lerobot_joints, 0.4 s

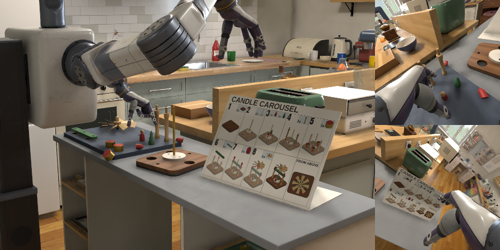R joints 23 101 13 119 99 -84 31, 409 -395 436, 0 0 -100, 100 0 0, 96, tips 15 -12 123, 21 106 124, 4 106 125, -13 107 122, -28 104 102. L joints 58 71 -73 96 99 -39 0, 541 314 94, -12 -33 -94, -94 35 0, 67, tips 15 9 124, 15 -102 125, 6 -43 74, -10 -40 66, -21 -40 59. Torso joints 772. Base. Camera -543 -1424 563, 59 78 -23, 80 -60 0
{"right_j1.pos": 22.8, "right_j2.pos": 101.3, "right_j3.pos": 13.4, "right_j4.pos": 118.9, "right_j5.pos": 99.2, "right_j6.pos": -83.9, "right_j7.pos": 31.1, "right_grip.pos": 100, "right_thumb_x.pos": 14.9, "right_thumb_y.pos": -12.0, "right_thumb_z.pos": 123.1, "right_index_x.pos": 21.1, "right_index_y.pos": 105.6, "right_index_z.pos": 124.2, "right_middle_x.pos": 3.9, "right_middle_y.pos": 106.3, "right_middle_z.pos": 125.3, "right_ring_x.pos": -12.5, "right_ring_y.pos": 106.7, "right_ring_z.pos": 121.6, "right_little_x.pos": -28.1, "right_little_y.pos": 104.3, "right_little_z.pos": 102.2, "left_j1.pos": 57.7, "left_j2.pos": 71.0, "left_j3.pos": -73.4, "left_j4.pos": 96.1, "left_j5.pos": 99.4, "left_j6.pos": -39.4, "left_j7.pos": -0.2, "left_grip.pos": 70, "left_thumb_x.pos": 15.1, "left_thumb_y.pos": 9.0, "left_thumb_z.pos": 123.9, "left_index_x.pos": 15.2, "left_index_y.pos": -102.5, "left_index_z.pos": 124.8, "left_middle_x.pos": 6.0, "left_middle_y.pos": -43.4, "left_middle_z.pos": 73.8, "left_ring_x.pos": -10.2, "left_ring_y.pos": -40.5, "left_ring_z.pos": 66.0, "left_little_x.pos": -21.2, "left_little_y.pos": -39.5, "left_little_z.pos": 59.2, "t1.pos": 771.6, "forward.pos": 0.0, "left.pos": 0.0, "turn_left.pos": 0.0}

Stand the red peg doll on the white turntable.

{"right_j1.pos": 22.7, "right_j2.pos": 101.4, "right_j3.pos": 13.5, "right_j4.pos": 118.9, "right_j5.pos": 99.2, "right_j6.pos": -83.8, "right_j7.pos": 31.1, "right_grip.pos": 100, "right_thumb_x.pos": 14.9, "right_thumb_y.pos": -12.0, "right_thumb_z.pos": 123.1, "right_index_x.pos": 21.1, "right_index_y.pos": 105.6, "right_index_z.pos": 124.3, "right_middle_x.pos": 3.9, "right_middle_y.pos": 106.3, "right_middle_z.pos": 125.3, "right_ring_x.pos": -12.6, "right_ring_y.pos": 106.7, "right_ring_z.pos": 121.6, "right_little_x.pos": -28.2, "right_little_y.pos": 104.3, "right_little_z.pos": 102.2, "left_j1.pos": 55.7, "left_j2.pos": 70.2, "left_j3.pos": -74.4, "left_j4.pos": 94.5, "left_j5.pos": 99.8, "left_j6.pos": -36.7, "left_j7.pos": -2.4, "left_grip.pos": 70, "left_thumb_x.pos": 15.9, "left_thumb_y.pos": 8.9, "left_thumb_z.pos": 124.0, "left_index_x.pos": 15.2, "left_index_y.pos": -102.3, "left_index_z.pos": 124.8, "left_middle_x.pos": 6.0, "left_middle_y.pos": -43.4, "left_middle_z.pos": 73.3, "left_ring_x.pos": -10.3, "left_ring_y.pos": -40.5, "left_ring_z.pos": 65.4, "left_little_x.pos": -20.9, "left_little_y.pos": -39.6, "left_little_z.pos": 59.3, "t1.pos": 771.6, "forward.pos": 0.0, "left.pos": 0.1, "turn_left.pos": 0.0}
